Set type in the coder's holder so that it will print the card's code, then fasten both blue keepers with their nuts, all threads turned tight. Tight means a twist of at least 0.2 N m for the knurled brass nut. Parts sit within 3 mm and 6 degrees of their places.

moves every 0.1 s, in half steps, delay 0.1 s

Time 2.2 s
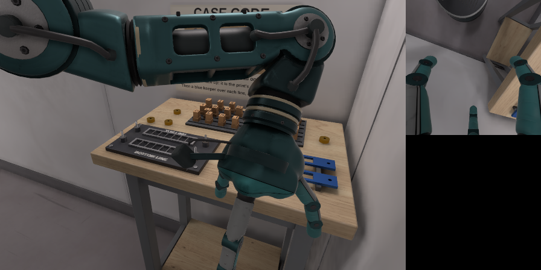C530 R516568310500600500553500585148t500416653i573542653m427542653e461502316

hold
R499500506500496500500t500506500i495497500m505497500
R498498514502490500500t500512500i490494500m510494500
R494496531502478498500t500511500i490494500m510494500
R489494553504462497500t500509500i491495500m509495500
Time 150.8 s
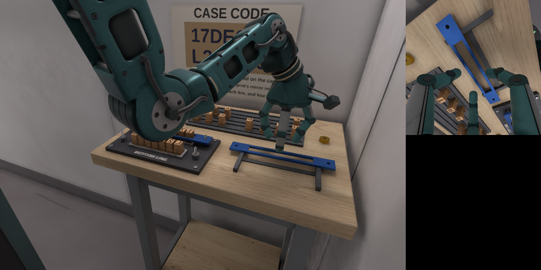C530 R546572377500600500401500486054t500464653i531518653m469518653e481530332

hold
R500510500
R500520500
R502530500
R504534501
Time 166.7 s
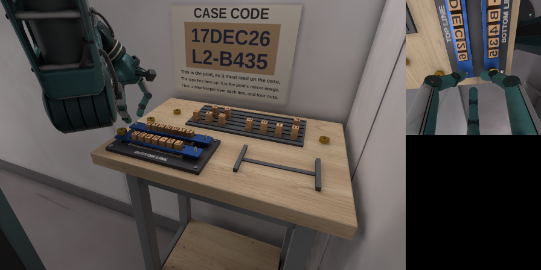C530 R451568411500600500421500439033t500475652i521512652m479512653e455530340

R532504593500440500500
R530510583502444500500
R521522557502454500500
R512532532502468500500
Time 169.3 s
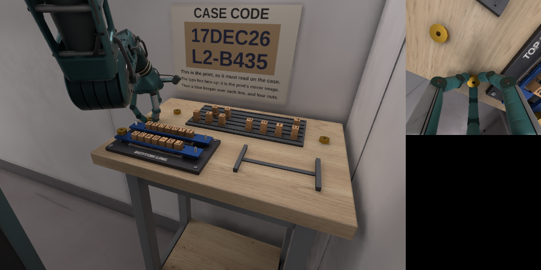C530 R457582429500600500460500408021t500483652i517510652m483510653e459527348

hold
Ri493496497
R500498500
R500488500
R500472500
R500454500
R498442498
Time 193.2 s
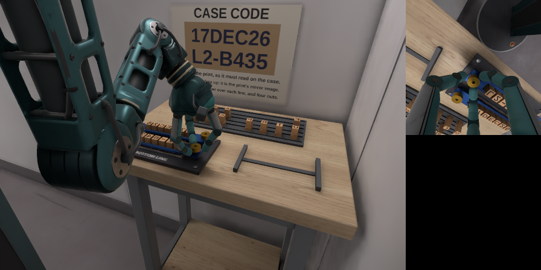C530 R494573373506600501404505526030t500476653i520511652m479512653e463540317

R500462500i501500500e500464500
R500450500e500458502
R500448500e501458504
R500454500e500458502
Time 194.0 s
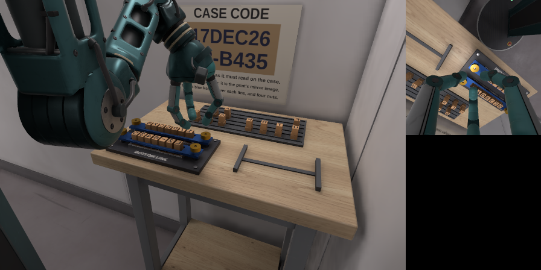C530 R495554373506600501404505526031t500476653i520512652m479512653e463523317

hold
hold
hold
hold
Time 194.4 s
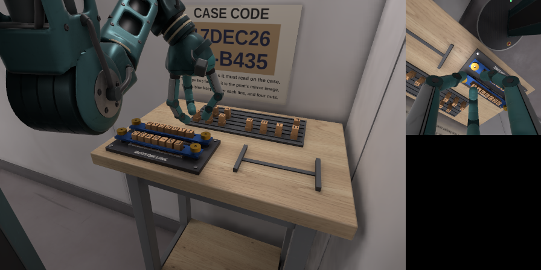C530 R494553373506600501404505526031t500476653i520512652m479512653e463520317

hold
B499500500
B490500500
B476500500
B461500500
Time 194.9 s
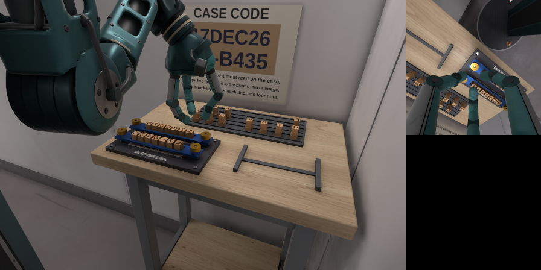C530 R493553372505600501404505526031t500476653i520512652m479512653e459520315

B450500499
B444500499
B443500499
B448500500
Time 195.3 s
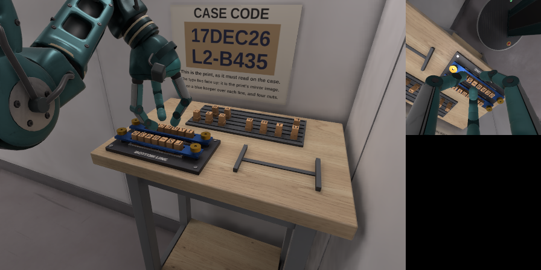C530 R472553363506600501404505526031t500476653i520512652m479512653e439520306

B457500500
B471500500
B486500500
hold
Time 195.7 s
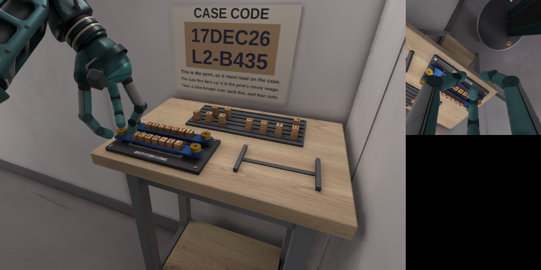C530 R457552357506600501404506526031t500476653i520512652m479512653e426520301

hold
hold
hold
hold
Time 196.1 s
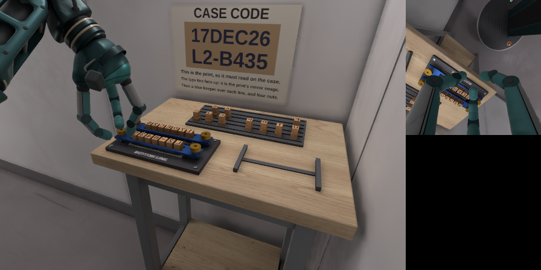C530 R458553357505600501404505526031t500476653i520512652m479512653e426520301

R507502505500494500500
R526508517500484502500
R550516535498470504500
R568524547497458506500
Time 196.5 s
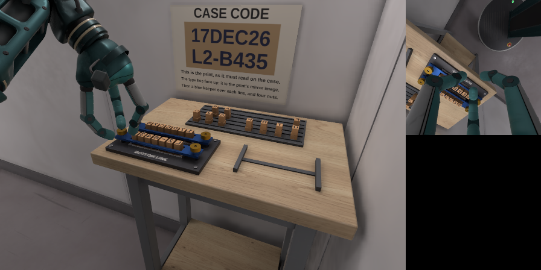C530 R461554360504600501402504518031t500476653i520512652m479512653e427520303

R580528555497450506500
R583528557499444506500
R585526559499444506500
R589528560499444506500
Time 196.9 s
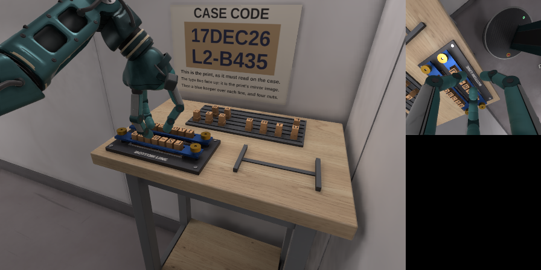C530 R478560371499600499402499481031t500476653i520512652m479512653e434519313

R589528562499444506500
R585528559499444506500
R568522547499456504500
R548514532500470502500
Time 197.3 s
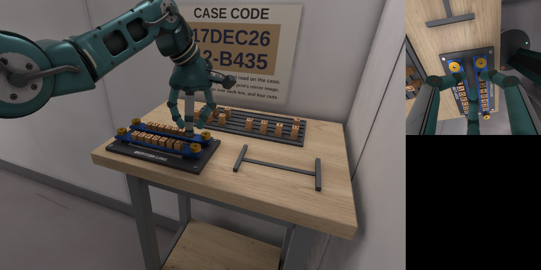C530 R496566384494600495417493445031t500476653i520512652m479512653e446514325

R524506517502484500500
R505502505
hold
hold
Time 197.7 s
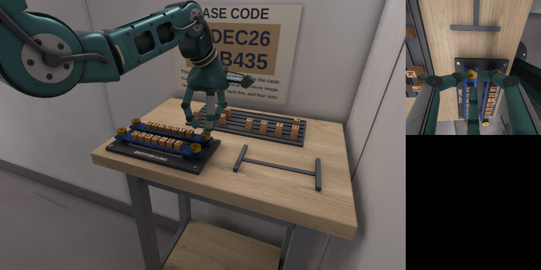C530 R500567387494600495423492437031t500476653i520512652m479512653e449513327

R502506502500496500500
R503514504498494502500
R503520504498492502500
R504520502500492500500
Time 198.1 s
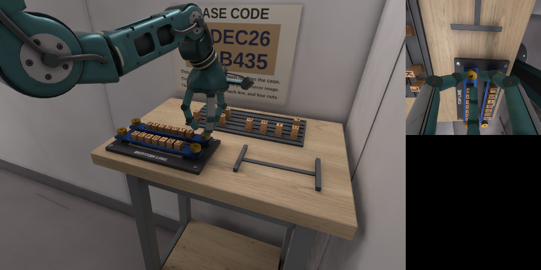C530 R500569387494600494425491434031t500476653i520512652m479512653e449512328

R500518500500496500500
R500512500t500503500i498499500m503498500
R500506500t500505500i496498500m505497500
Rt500505500
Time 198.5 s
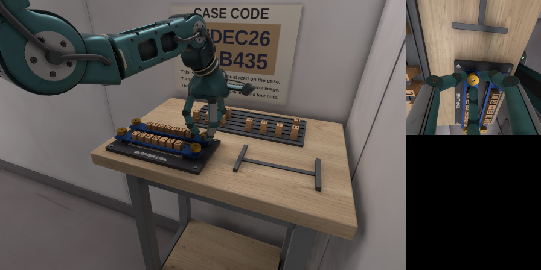C530 R501573388494600494427491432028t500478653i520511652m481511653e450512328

R500500500500502500500t500505500i496498500m505497500
Rt500501500i496498500m501500500
Rt500501500i499500500m502499499
R500502500500506500500t500505498i495497498m507496497
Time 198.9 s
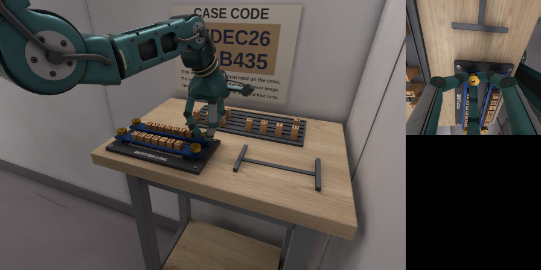C530 R501573388494600494426491433022t500481653i517510653m483510654e450512328

R500502500500544500500t500509496i492495495m511494494
R500500498500584500500t500507497i493496496m509494496
R500500498500608500500i493496496m509494495
R500500498500616500500t500508496i492496496m510494495
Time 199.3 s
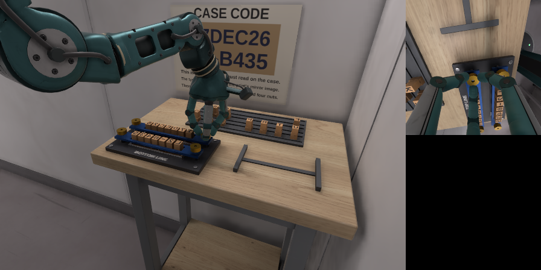C530 R501573388491600497406491467020t500481653i515509652m484509653e450510331

R500500500498620500500t500509496i491495496m511493495
R500500500498620500500m512493494
R500500500498620498500t500509496
R498500500500618498500m511493494
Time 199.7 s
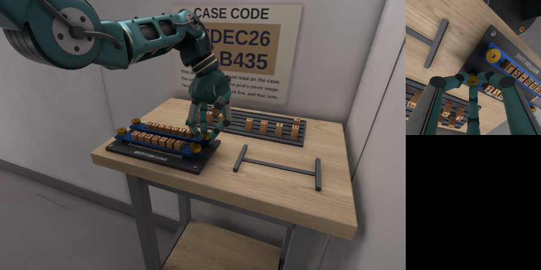C530 R501573388492600505415491552020t500482652i515509652m484509653e454504341

R500500500500618500500m511493494
R500500500500620502500
R500500500500620502500
R500500500500620500500
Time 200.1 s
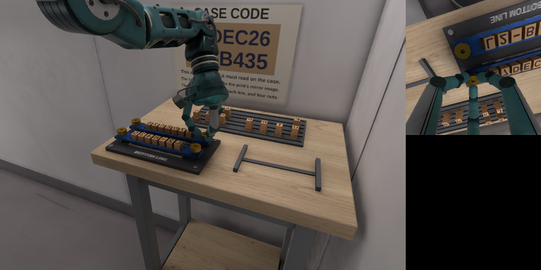C530 R501573388499600509486491599020t500482652i515509652m484509652e463494349

R500500500500618500500
R500500500500620500500
R500500500500618500500
R500500500500618502500
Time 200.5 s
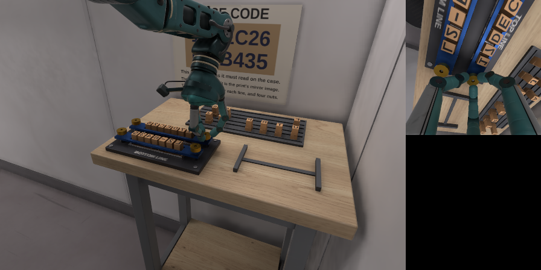C530 R501573388507600506567491574020t500482652i515509652m484509652e470488350

R500500500502620500500m510493495
R500500500502620500500t500510496m510493495
R500500500502620500500i491494496m510492495
R500500500500620500500i491494495m510492494
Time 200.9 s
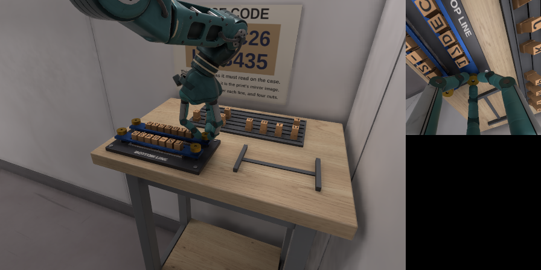C530 R501573388509600499599491496020t500482653i515509652m484509652e468497341

R502500500500618500500i491494495m510492494
R502502500502620498500i491494495m510492494
R500502500502620498500m510492495
R500500500500620498500i492494496m510492495
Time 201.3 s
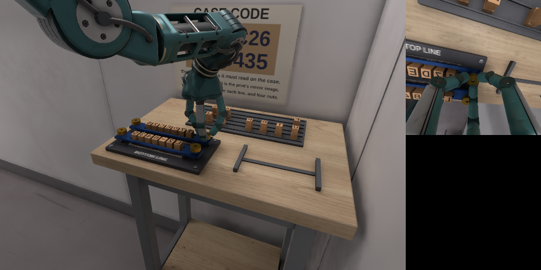C530 R501573388505600492560491421019t500482653i515509652m484509652e460506332

R502500500500620498500i492494496m510492495
R502502500500618498500t500508496i493495496m508493495
R500500500501608496500t500503498i497498498m504497498
R500500500501590496500t500499500i501500500m500500499
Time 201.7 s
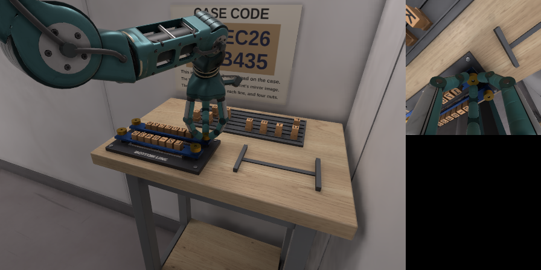C530 R501573388497600491479490403020t500482653i516509652m484509653e453511328

R502500500501558496500t500499500m499501500
Rt500499500i501501500m498501500
Rt500498500i502501500m498501500
Rt500497500i503502500m498501500
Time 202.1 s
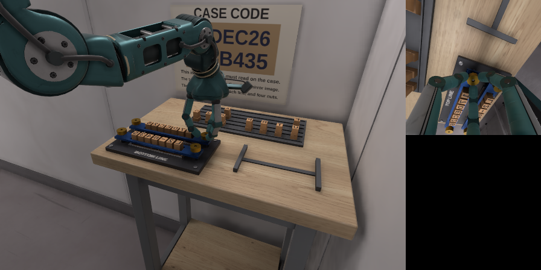C530 R500573388495600493447491416024t500480653i517510652m483510653e451512327

Rm498501500
R500500500500500500500i501500500
R500500500500484500500
R498500498500444500500
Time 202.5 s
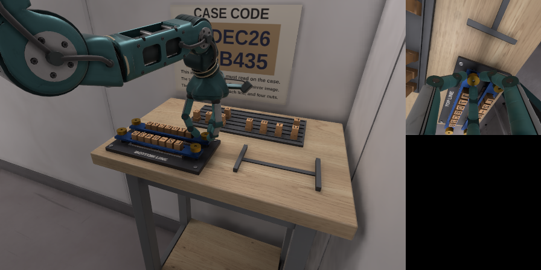C530 R500573388495600493448491415029t500477653i519511652m481511653e451512327

R500500498498406500500
R500500500500388500500i501500501
R502500502500382502500
R500500500500380502500
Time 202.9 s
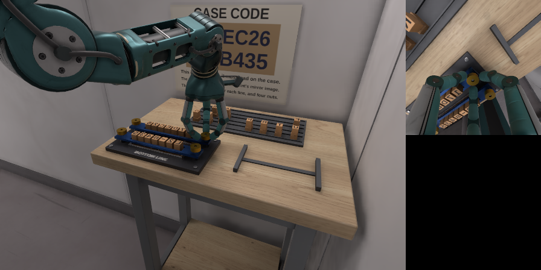C530 R500573387502600491513491401029t500477653i520511652m480511653e457509329

R500498500500380502500
R500500500502382502500
R500500500500382502500
R500498498500380500500
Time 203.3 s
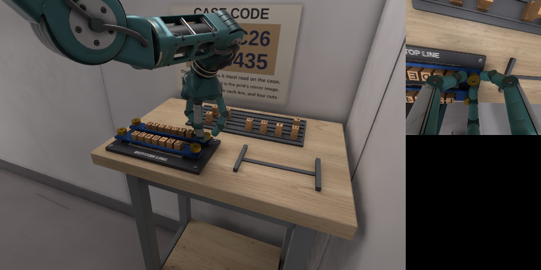C530 R500573388508600495585491447029t500477653i520512653m480511653e465501337

R500498500500380500500
R500500500500382502500
R500498500498382502500
R500498500498380500500
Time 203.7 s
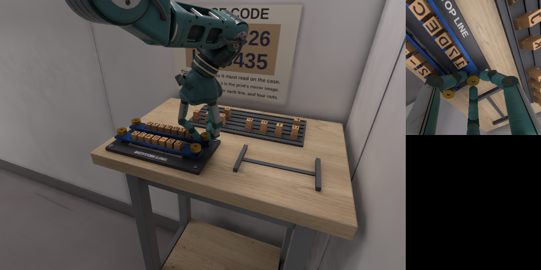C530 R501573387508600503595491531029t500477653i520512653m480511653e470490347

R500498500500380500500
R500500500500380500500
R500500500500382500500
R500500500500382498500
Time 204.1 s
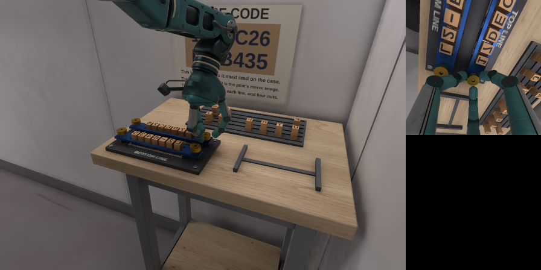C530 R501573388502600509536491593029t500477653i520512653m480511653e467490351

R500500500500380498500
R500500500500380498500
R500500500500380498500
R500502500500380498500
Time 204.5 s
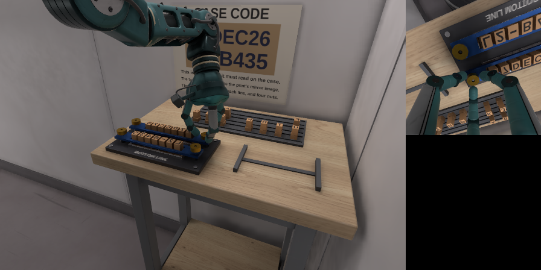C530 R501573388495600508451491587029t500477653i520512653m480511653e457501344

R500502502500382500500
R500500502500382500500
R500500500500380498500
R500500500502380498500
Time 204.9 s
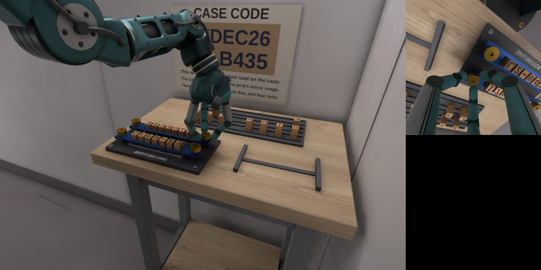C530 R501573388491600501402491518029t500477653i520512653m480511653e451508335

R500500500502384500500t500504500i496498500m503498500
R500500500502398500500t500506500i495497500m505497500
R500500500502418500500i495497500
R500500500502454500500t500501499i497498499
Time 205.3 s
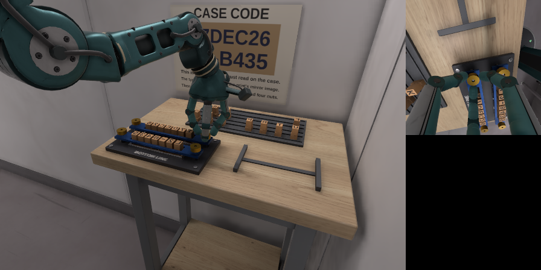C530 R501573388493600495419491442023t500480653i517510653m483510653e450512329

Rt500504498i495497497m505497497
Rt500507496i491495495m509495495
R500500500500510500500t500510496i489494494m511493494
R500500498500548500500
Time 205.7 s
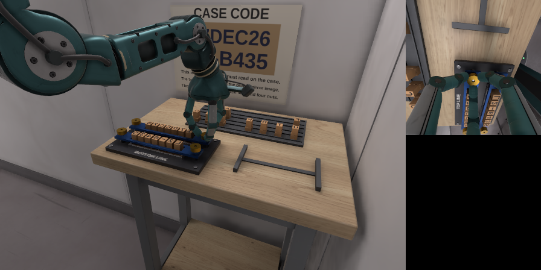C530 R501573388494600494426491433020t500481652i516509652m484509652e450512328

R500500498500588500500
R498500498498610500500
R498500500498616500500
R498500500500620500500
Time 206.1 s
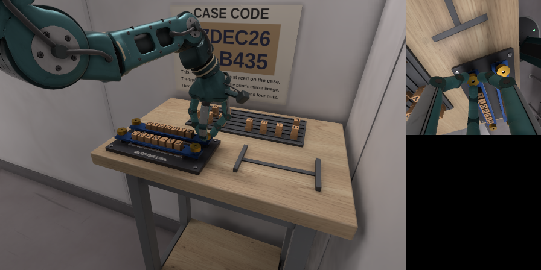C530 R501573388491600499401491490020t500481652i515509652m484509652e450509334

R498500500500620500500
R498500500498620500500
R498500500498620500500
R500500500498620500500
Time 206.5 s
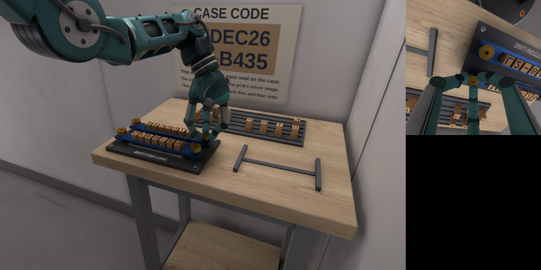C530 R501573387494600507429491570020t500482652i515509652m484509652e456502343

R500500500500620502500
R500500502500620500500
R500500502500620500500
R500500500500618502500
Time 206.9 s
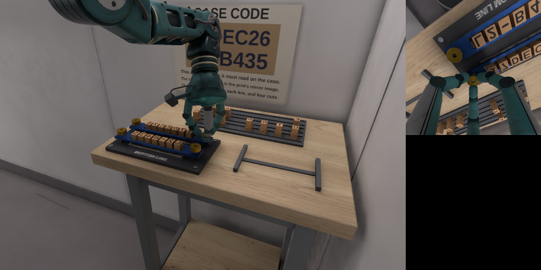C530 R500573388502600509509491599020t500482652i515509652m484509652e465491351

R500500500502620502500
R500500502502620500500
R502500500502620500500
R502500500502620500500m511493494
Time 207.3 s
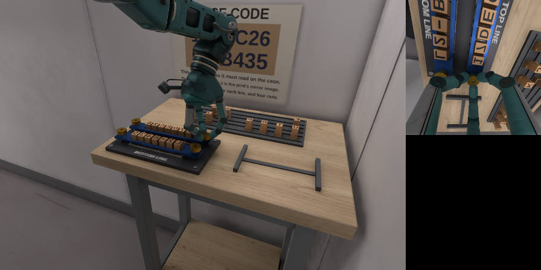C530 R500573388508600504582491556020t500482652i515509652m484509652e470490348

R502500500502620500500
R502502500504620501500
R502502500504620501500
R502500500502620500500
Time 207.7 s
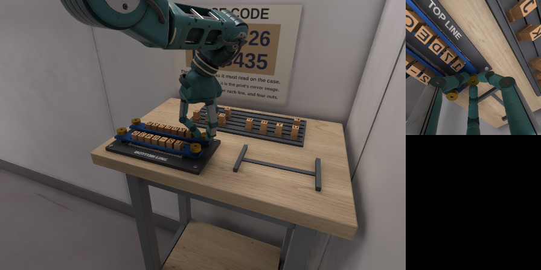C530 R500573388509600497596490473019t500482652i515509652m485509652e466500338

R502500500502622498500
R502502498502622498500
R502500498502622498500m510493494
R500500498502620498500
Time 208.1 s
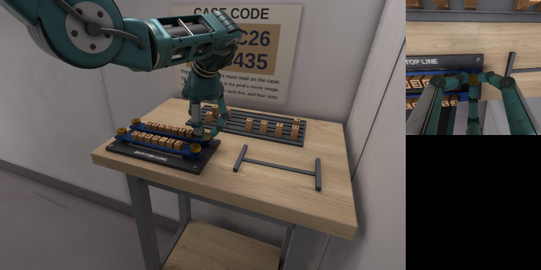C530 R501573388503600490540490409019t500482652i515509652m485509652e458508330

R500502498502618496500t500507497i493496497m508494496
R500500498502606496500t500503499i497498499m503498499
R500500498502588496500t500499500i501500500m499500500
R500500500500554498500t500499500
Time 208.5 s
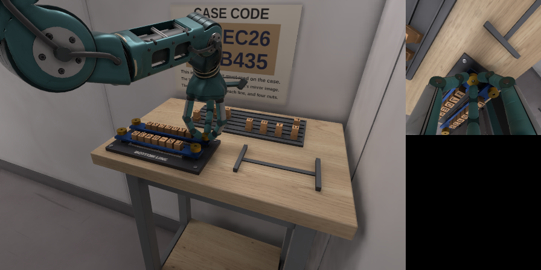C530 R501573388496600492461491408021t500481653i516509652m484509652e451512327

R500500500500520498500t500498500i502501500m499501500
R502500500500504498500t500498500i502501500m498501500
Rm498501500
Rm498501500
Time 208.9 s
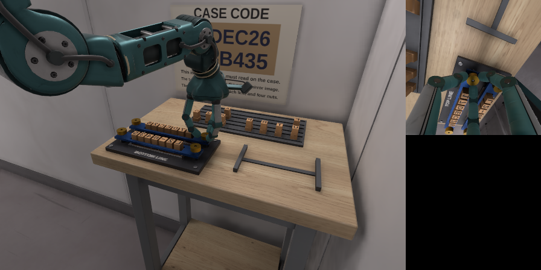C530 R501573388495600492447491416025t500478653i518510652m483510652e451512327

R500500502i501501500
Rm499501500
R500500500500480500500
R500500498500438500500
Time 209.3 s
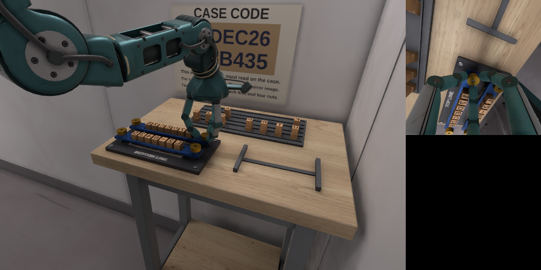C530 R500573388496600492452491413028t500478653i519511653m481511652e451512327

R500500498500404500500
R500500500500388500500
R500498502500382500500
R500500502500380502500
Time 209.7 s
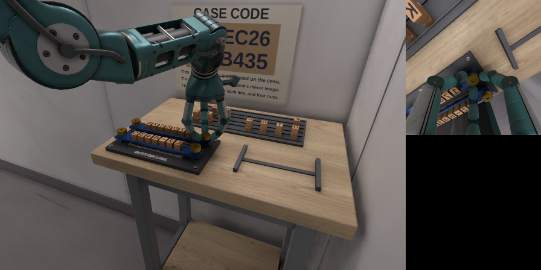C530 R500573387503600491526490404028t500478653i519511653m481511652e457509329

R500500500500380502500
R500500500502380502500
R500498500500382502500
R502498498500382502500
